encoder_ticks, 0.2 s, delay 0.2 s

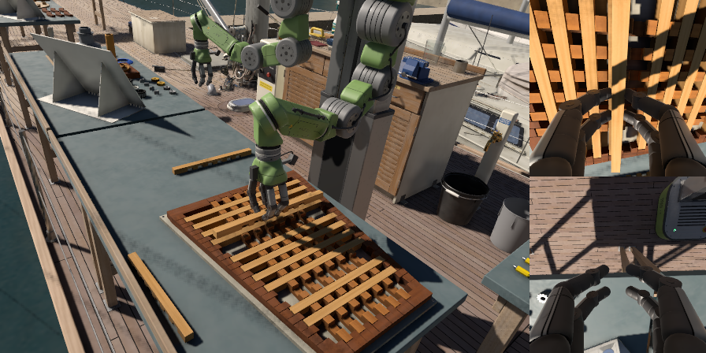R joints 72 -10 70 52 122 145 -40, 215 -608 85, 0 0 -100, 0 100 0, 23, tips 18 -19 146, 18 19 146, -18 19 146, -18 -19 146. L joints 9 -6 57 62 116 144 22, 507 295 62, 0 11 -99, -1 99 11, 11, tips 18 14 146, 18 -13 146, -18 -14 146, -18 14 146. Torso joints 741. Base. Camera 992 885 633, -53 -67 -52, -81 58 7
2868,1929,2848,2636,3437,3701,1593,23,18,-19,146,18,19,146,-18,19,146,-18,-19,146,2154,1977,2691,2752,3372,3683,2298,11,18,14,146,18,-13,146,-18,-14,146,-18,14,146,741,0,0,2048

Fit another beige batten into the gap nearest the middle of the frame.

2868,1930,2848,2636,3437,3701,1593,23,18,-19,147,18,19,147,-18,19,147,-18,-19,147,2194,2003,2659,2750,3395,3640,2290,0,18,-11,132,18,23,124,-18,23,123,-18,-23,123,741,0,0,2048
